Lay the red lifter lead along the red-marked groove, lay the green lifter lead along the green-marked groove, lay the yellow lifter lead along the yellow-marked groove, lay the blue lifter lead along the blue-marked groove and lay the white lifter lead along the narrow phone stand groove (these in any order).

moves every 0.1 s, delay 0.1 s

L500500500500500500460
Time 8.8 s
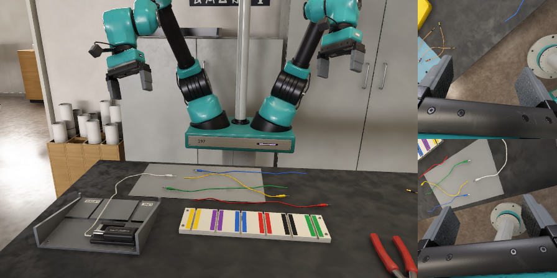C519 R447544458518591462408529527094 L589530462489592462449528582094

L498500498500500501460
L494500494499499504460
L489500487498499508460
L483500482497498511460
L478500476496497514500
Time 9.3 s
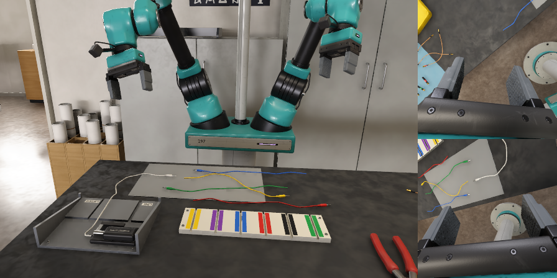C519 R447544458518591462408529528094 L585530456480589459445524580056

L475498474495496516500
L475499471494496517500
L476498471494495517500
L478498470494494517500
L479497469493493516500
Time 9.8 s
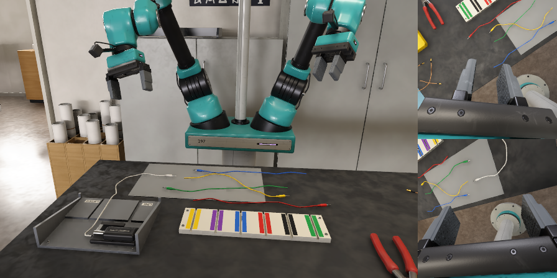C519 R447544458518591462408529528094 L572529441459575448432513572034

L482496468492491516500
L485495469492491515500
L488496468492490514500
L490497468493488513500
L494497469493487512500
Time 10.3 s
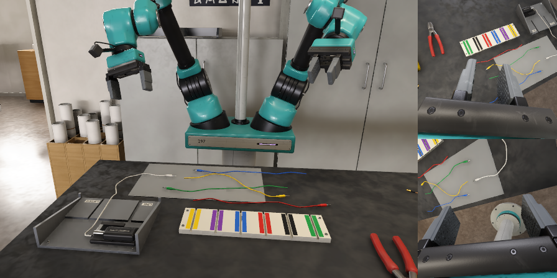C519 R447544458518591462408529528094 L564527423452554431418501557034

L496498469493486511500
L499500469494485510500
L501501472495485509500
L504503474496484508500
L505506474497483507500
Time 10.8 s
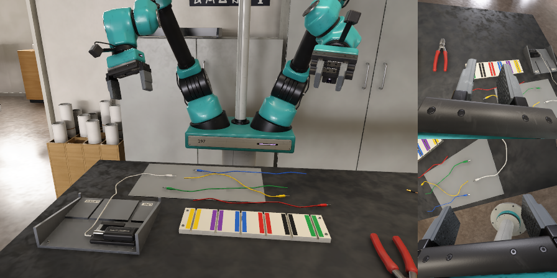C519 R447544458518591462408529528094 L564527407466538414406490533034

L507508476498482506500
L509510478498482506500
L511513481500482505500
L511516483501481505500
L511516485502481504500
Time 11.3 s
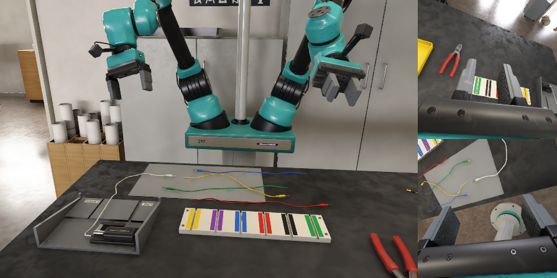C519 R447544458518591462408529527094 L569534396493534406402480500034

L510517487502482504500
L509518490503482504500
L508521493505482503500
L507522496506483502500
L506524499507483502500
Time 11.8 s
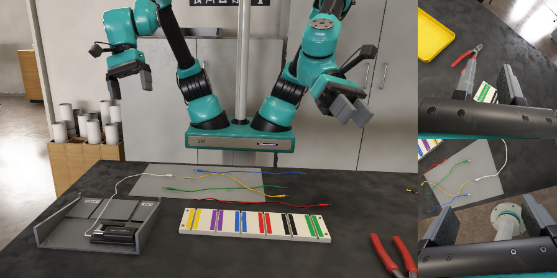C519 R447544458518591462408529528094 L574544391522542412409475465034

L505525501508484503500
L505526502509484503500
L503529504510484503500
L501531506511485503500
L499533509512486503500
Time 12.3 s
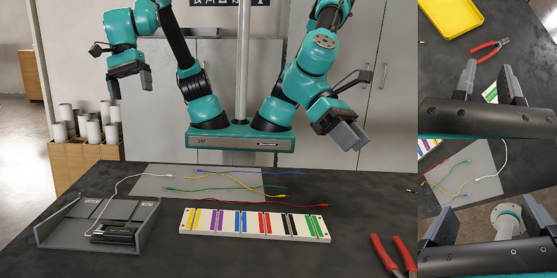C519 R447544458518591462408529528094 L576560393544558431426480436034

L496535511513487503500
L494537512513488503500
L493538513513488504500
L493535513513489504500
L493532512512490504500
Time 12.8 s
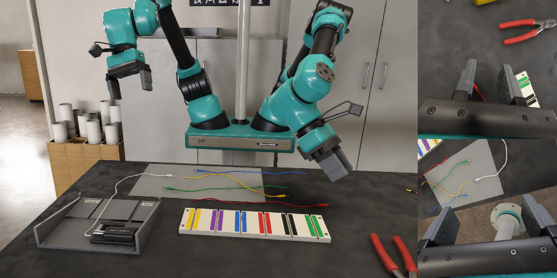C519 R447544458518591462408529528094 L573579400552575459444494417034

L495525509509492503500
L497517506506494503500
L499509503503497502500
hold
hold
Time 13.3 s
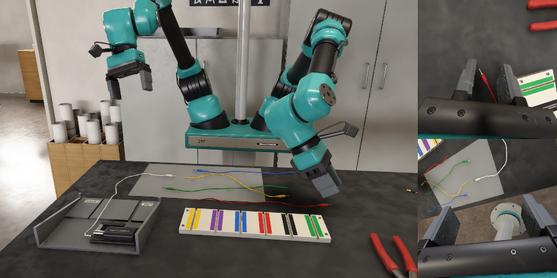C519 R447544458518591462408529527094 L571587403552580471452500412034

L500501500500500500490
L500505500500499500500
L500511500500498500500
L501517500500498500500
L501521501500498500500
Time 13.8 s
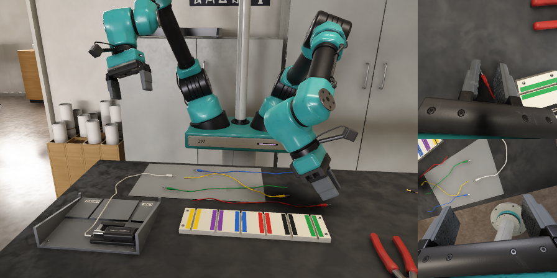C519 R447544458518591462408529528094 L571592403553580472454500411024

L501517500
L500511500
L500504500
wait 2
L500503500500500500476
L500502500
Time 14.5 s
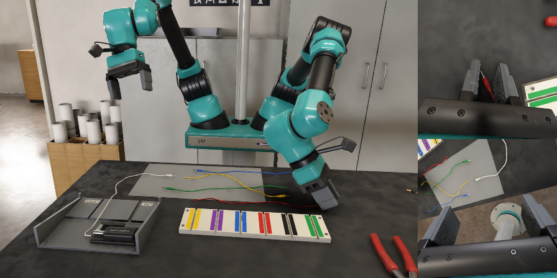C519 R447544458518591462408529527094 L572596403553580473455500411021

hold
hold
hold
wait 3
L500495499
L499489500500501500500
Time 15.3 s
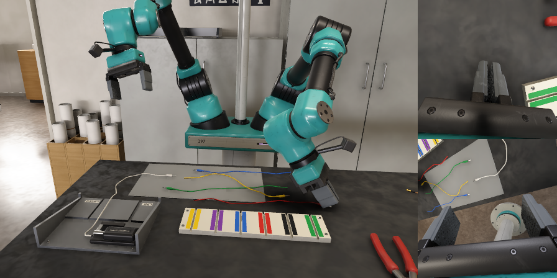C519 R447544458518591462408529528094 L572596403553580473455500411005

L494484501499505499500
L489486503499510498500
L484491505499514498500
L481496505498516498500
L479499505498517497500
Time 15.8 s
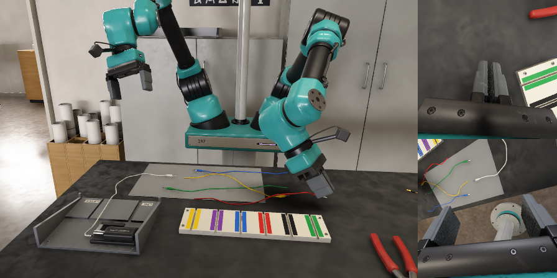C519 R447544458518591462408529527094 L566590404550578463441500420005

L480498506498518497500
L480498506498518498500
L479499507497518498500
L479499507497518499500
L479498506497517499500
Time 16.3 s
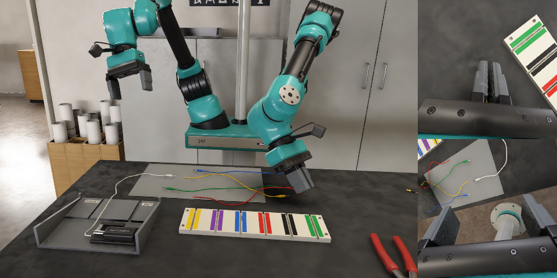C519 R447544458518591462408529527094 L555589408538574444417500444005

L480499506497517498500
L478499507497518498500
L479499507497518499500
L480499507497517500500
L479499507497518500500
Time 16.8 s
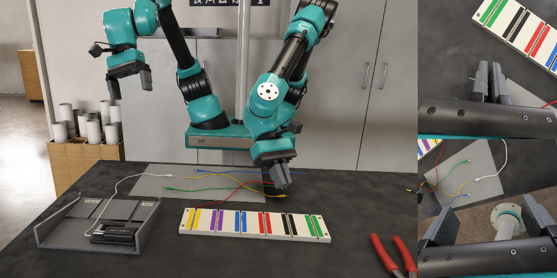C519 R447544458518591462408529527094 L543589411519569431403500474005

L479499503496518500500
L480502489495517500500
L481504475495515500500
L485505466495511500500
L490504464495507500500
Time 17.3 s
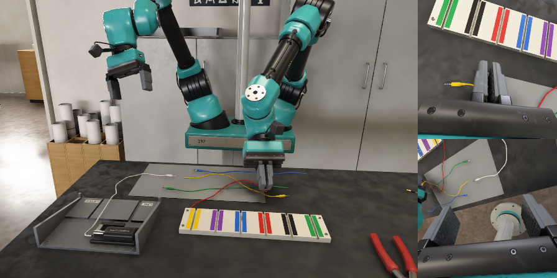C519 R447544458518591462408529528094 L533589405497564423400500505005

L494503471497504500500
L497502481498501501500
L499500490
L501500497
hold
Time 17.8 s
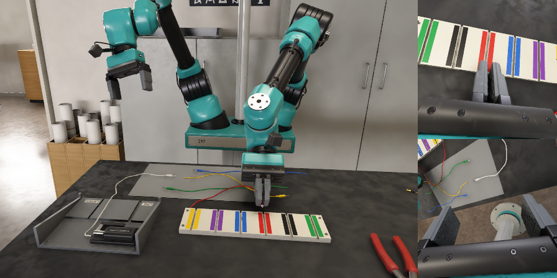C519 R447544458518591462408529527094 L530591394492560421400500509005

hold
L500501494
L499502488
L499504483500501499500
L499502482
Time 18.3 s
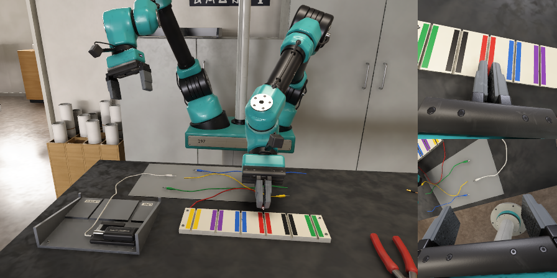C519 R447544458518591462408529528094 L530591391493560421400500509005

L499501484
L498499487
L499500485
L499501482
L498500477501500501500
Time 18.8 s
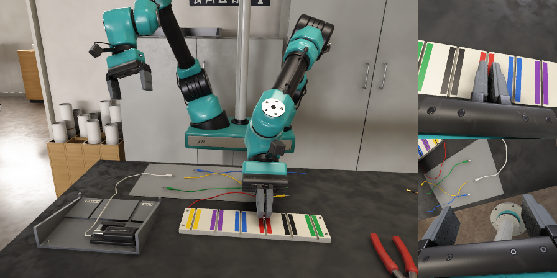C519 R447544458518591462408529528094 L529592382493560421400501510005

L497499473502500500500
L497500471503500500500
L497501470504501500500
L497504473503501500500
L498507475
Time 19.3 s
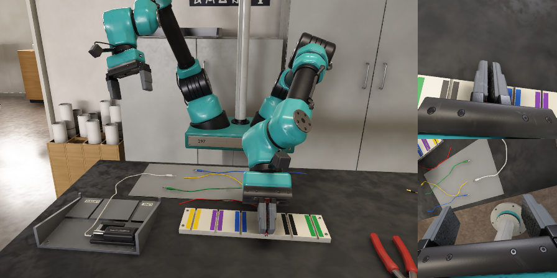C519 R447544458518591462408529528094 L528592367493565424401500510005

L497506476500500500500
L498504478
L499503481
L499502486499500500510
L499500492
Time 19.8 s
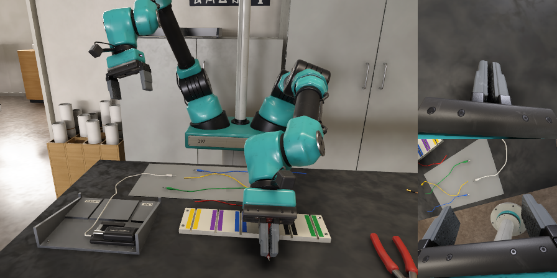C519 R447544458518591462408529528094 L527595356493566425401500510005

hold
hold
L499499501
L500494502
L500488505500500500531
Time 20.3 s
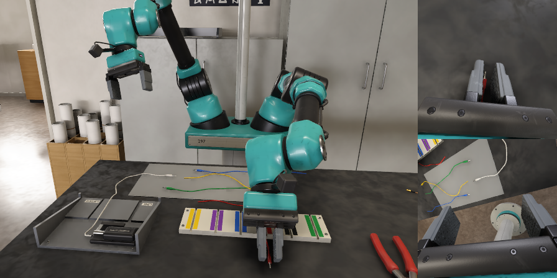C519 R447544458518591462408529527094 L527594355493565425401500510015

L502485516502500500500
L503486530503500500500
L505491543504500500500
L505496550505500499500
L505497555506500499500
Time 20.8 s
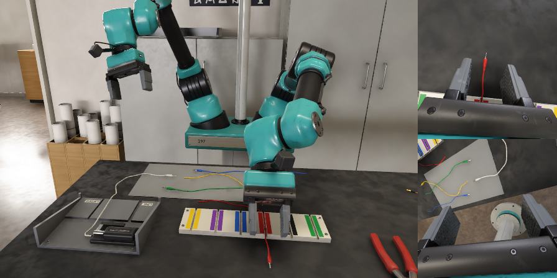C519 R447544458518591462408529527094 L528588370493568428401500510046

L505499553506500500500
L506499549505500500500
L504499542505500499500
L503500532504499499500
L502501521503499499500
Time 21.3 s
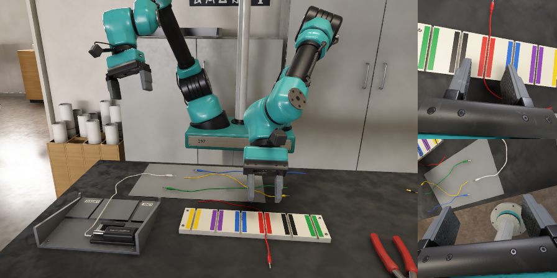C519 R447544458518591462408529527094 L531587395493574433401500510046

L501501510
hold
hold
L499500493500500500472
L499500486
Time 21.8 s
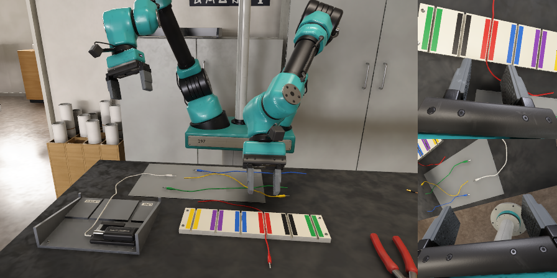C519 R447544458518591462408529527094 L531587399494575434400501510046

L498501475498500501500
L497500465497500501500
L496501456497501500500
L496500450496501500500
L496501449496500501500
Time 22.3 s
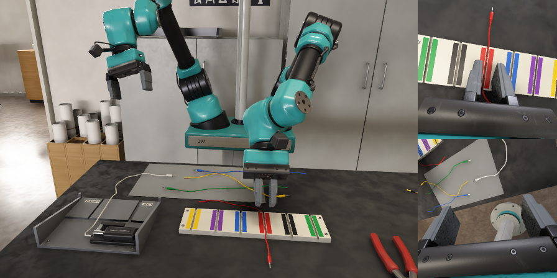C519 R447544458518591462408529528094 L529587381493573432401500510018

L496500449496500501500
L496503454496500500500
L496504463496500500500
L498510476
L500515488
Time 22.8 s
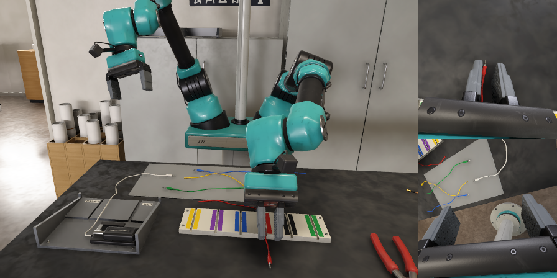C519 R447544458518591462408529528094 L527589357493569428401500510018

L500515494
L499512497
L499507499
hold
hold
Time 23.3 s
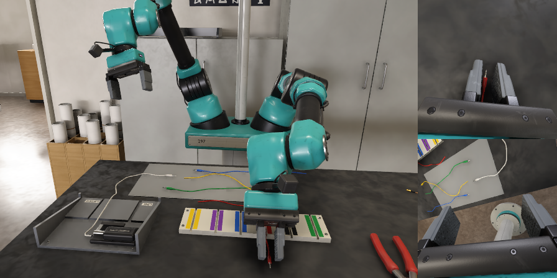C519 R447544458518591462408529528094 L527595355493568427401500510018

L500500500500500500482
hold
L500501499
hold
hold
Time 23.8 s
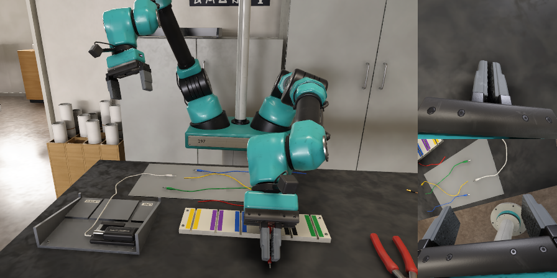C519 R447544458518591462408529527094 L527595355493568427401500510005

hold
L500500498499501500500
L499500496497501501500
L499500494496502501500
L498500493495503500500
L499500493495503501500
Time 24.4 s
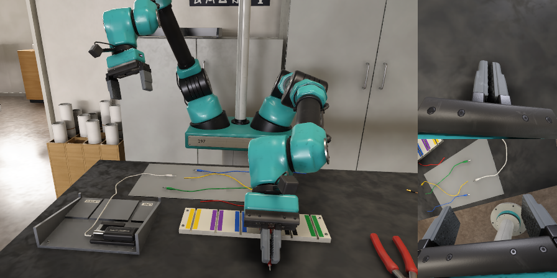C519 R447544458518591462408529527094 L527595353490565425401500513005

L499499493494502501500
L499499492494502501500
L498499492495503501500
L499500492495503501500
L499500493495502501500
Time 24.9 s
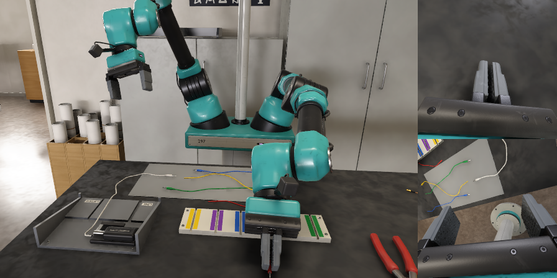C519 R447544458518591462408529527094 L526594349485557419402500518005

L498500494495502501500
L499499495496502501510
L499500497
L500500499
hold
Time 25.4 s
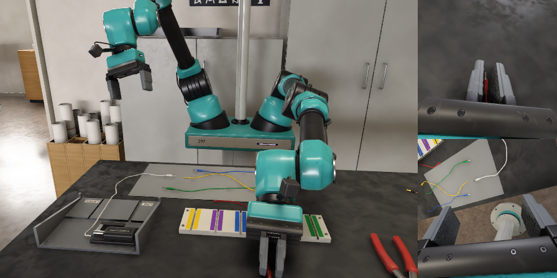C519 R447544458518591462408529527094 L525594346482552416402500521015

L500498500
L500494501
L500489504500500500531
L501486515502500499500
L502486527504499499500
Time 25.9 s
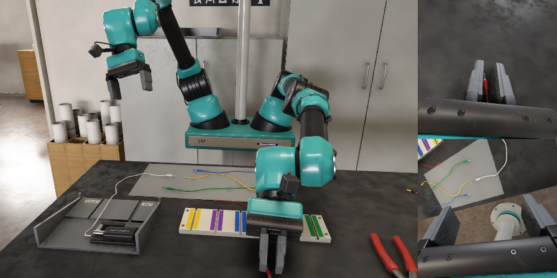C519 R447544458518591462408529527094 L526591348483552417402500520021

L504489539506498499500
L506497548509497498500
L506498553510497498500
L506500553510497498500
L506500552510496498500
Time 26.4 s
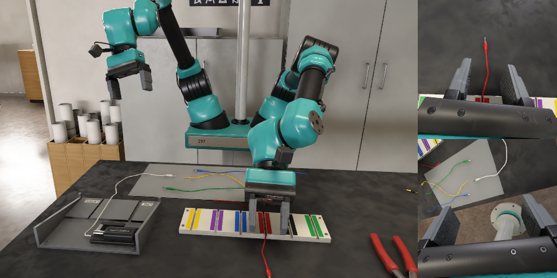C519 R447544458518591462408529527094 L528587371487563423401500516046

L505500551510496498500
L505500546509497499500
L505500540508498499500
L504500529506498499500
L502500519505499499500
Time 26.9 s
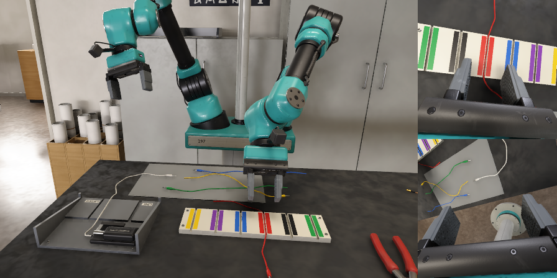C519 R447544458518591462408529527094 L531587395492573433401500511046

L501501510
hold
hold
hold
L502499502500497500488
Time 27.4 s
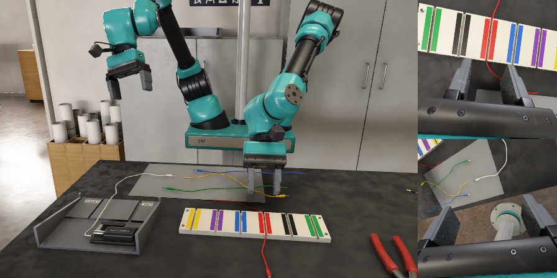C519 R447544458518591462408529528094 L531587399493576435401500511046

L504498504500495500500
L506497509501492500500
L510496513502488500500
L512495516502485500500
L514494518502483500500
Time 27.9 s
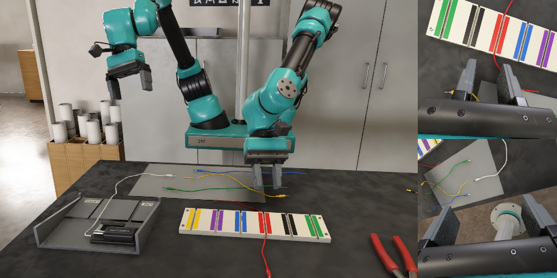C519 R447544458518591462408529527094 L535585404505577436400500492034

L514494519502483500500
L514494519502483500500
L514495519503483500500
L514495519502482500500
L514500520502482501500
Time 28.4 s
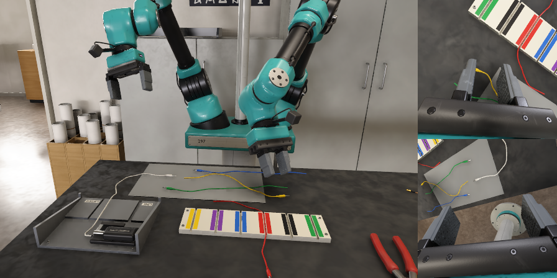C519 R447544458518591462408529527094 L543582415524579444408500461034

L514504520502483501500
L513509517502485500500
L510511514502487500500
L507510511502490501500
L505507508501494501500
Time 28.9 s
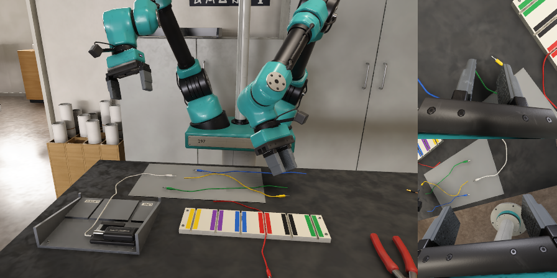C519 R447544458518591462408529527094 L549586424536581454421500438034

L503504504500497500500
hold
hold
hold
L499505500500500500480
L499511499
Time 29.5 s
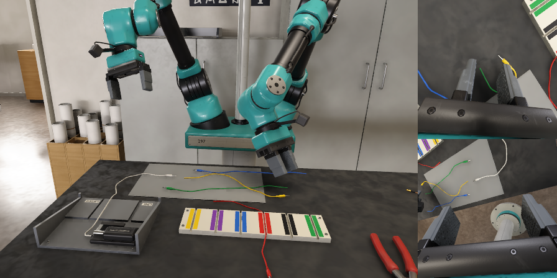C519 R447544458518591462408529527094 L550587425537581455423500436034

L499518499
L499520499
L499516500
L499511500
L500505500
